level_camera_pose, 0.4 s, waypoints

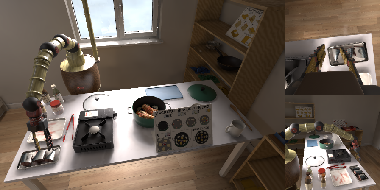R -605 855 555, 4 93 -36, -99 0 -12, 55. Base. Camera 1022, 0 63 77, 100 1 0
R349714389504593464401500488055 B500500500

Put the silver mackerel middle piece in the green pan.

R350714389504593464401500488055 B500475500
